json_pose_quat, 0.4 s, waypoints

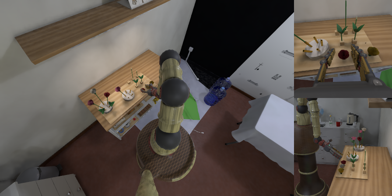R 542 -296 126, 83 -2 -55, -3 -100 0, 59. Base. Camera 26 139 1092, 37 -34 -87, -68 -74 0
{"arm": {"position": [0.542, -0.296, 0.126], "rotation": [0.006, 0.881, -0.015, 0.474], "gripper": 0.059}, "base": [0.000, 0.000, 0.000]}

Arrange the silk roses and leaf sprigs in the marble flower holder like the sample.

{"arm": {"position": [0.569, -0.298, 0.057], "rotation": [0.009, 0.882, -0.016, 0.471]}}
